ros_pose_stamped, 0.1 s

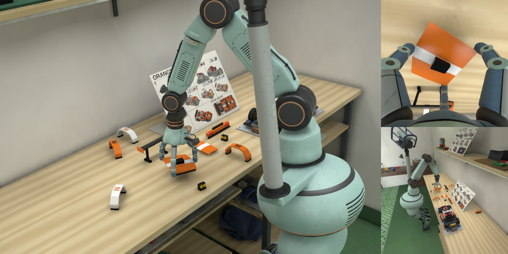R 350 156 54, 1 4 -100, 42 91 4, 126, tips 0 -70 147, 62 35 148, -63 35 148. Base. Camera -700 1140 928, 63 -63 -45, -73 -68 -5
pose: {position: {x: 0.3502, y: 0.1562, z: 0.0543}, orientation: {x: 0.215, y: 0.976, z: 0.018, w: 0.000}}
gripper: {position: 0.1263}
thumb: {thumb_x: 0.0000, thumb_y: -0.0703, thumb_z: 0.1475}
index: {index_x: 0.0622, index_y: 0.0351, index_z: 0.1475}
middle: {middle_x: -0.0626, middle_y: 0.0353, middle_z: 0.1477}
base: {forward: 0.0000, left: 0.0000, turn_left: 0.000}

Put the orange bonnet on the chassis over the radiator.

pose: {position: {x: 0.3498, y: 0.1580, z: 0.0542}, orientation: {x: 0.215, y: 0.976, z: 0.017, w: 0.001}}
gripper: {position: 0.1114}
thumb: {thumb_x: 0.0000, thumb_y: -0.0689, thumb_z: 0.1477}
index: {index_x: 0.0580, index_y: 0.0336, index_z: 0.1484}
middle: {middle_x: -0.0581, middle_y: 0.0336, middle_z: 0.1487}
base: {forward: 0.0001, left: -0.0010, turn_left: 0.000}
